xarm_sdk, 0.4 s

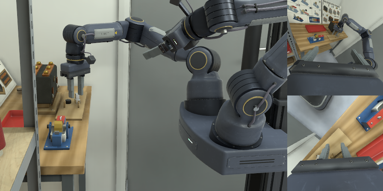R 543 -241 93, 0 0 -100, 72 69 0, 37. L 318 143 354, 47 -76 -45, -66 -64 40, 110. Base. Camera 569 1213 551, -18 -93 -30, -98 18 3
right.set_servo_cartesian([542.5, -240.7, 93.2, 179.9, -0.1, 133.6])
right.set_gripper_position(289)
left.set_servo_cartesian([317.9, 143.2, 354.0, 138.6, -52.9, -10.6])
left.set_gripper_position(850)
base.move(0.0, 0.0, 0.0)

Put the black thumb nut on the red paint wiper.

right.set_servo_cartesian([547.3, -335.0, 82.8, 179.9, -0.4, 162.7])
left.set_servo_cartesian([318.0, 142.6, 353.9, 138.7, -52.9, -10.6])
base.move(0.1, 0.0, 0.0)
